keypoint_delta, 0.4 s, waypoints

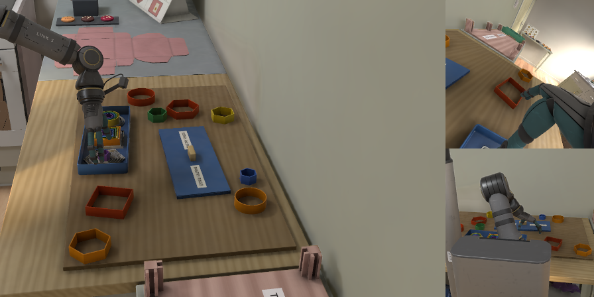R -264 701 1196, 21 98 -1, -3 0 -100, 81, tips 13 -17 100, 17 93 103, 4 96 101. Base. Camera 1661, 2 50 87, 100 -3 0

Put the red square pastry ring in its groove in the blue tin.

R521523387508500495491500496t500499499i500503497m500500500 B500500500
